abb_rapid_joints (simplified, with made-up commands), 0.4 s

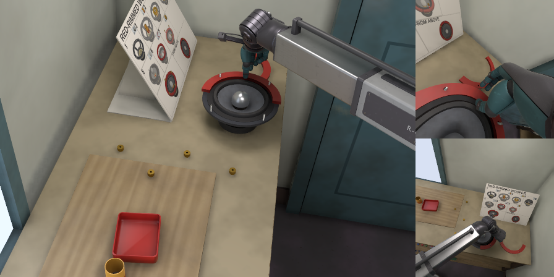R joints 29 85 226 -27 -66 57, 697 -428 110, -2 8 -100, 19 -98 -8, 29, tips 15 26 122, 24 70 123, 6 70 122, -9 31 79, -18 32 70. Torso joints 703. Base. Camera 383 818 1059, 23 -68 -70, -92 -37 7
MoveAbsJ [28.8,84.7,225.7,-26.9,-65.6,57.1], v10, fine, tool0;
g_MoveTo 29.2;
Set_thumb [15.0,25.5,121.6];
Set_index [23.6,69.6,122.8];
Set_middle [5.8,69.8,122.3];
Set_ring [-8.6,30.9,78.8];
Set_little [-18.2,32.1,70.5];
Set_torso [703.4];
Set_base [0.0,0.0,0.0];

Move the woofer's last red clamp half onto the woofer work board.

MoveAbsJ [28.8,84.1,226.8,-27.0,-65.0,57.4], v30, fine, tool0;
Set_thumb [15.1,25.7,121.5];
Set_middle [5.8,70.4,122.3];
Set_ring [-8.5,30.9,77.7];
Set_little [-18.0,32.7,70.0];
Set_base [0.1,0.0,0.0];
